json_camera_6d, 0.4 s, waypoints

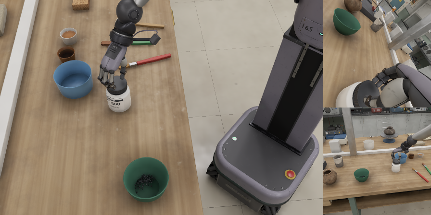R -127 -78 992, 1 60 80, -57 66 -49, 29, tips 13 19 105, 17 61 105, 3 61 105, -10 61 102. Camera 865, -1 -60 -80
{"arm": {"position": [-0.127, -0.078, 0.992], "rotation": [0.821, 0.450, -0.352, -0.571, 0.661, -0.487], "gripper": 0.029, "thumb": [0.013, 0.019, 0.105], "index": [0.017, 0.061, 0.105], "middle": [0.003, 0.061, 0.105], "ring": [-0.010, 0.061, 0.102]}}

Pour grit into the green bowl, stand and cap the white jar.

{"arm": {"position": [-0.130, -0.083, 0.995], "rotation": [0.961, -0.222, 0.164, 0.276, 0.764, -0.583], "gripper": 0.031, "thumb": [0.013, 0.017, 0.105], "index": [0.017, 0.061, 0.105], "middle": [0.003, 0.061, 0.105], "ring": [-0.010, 0.061, 0.102]}}
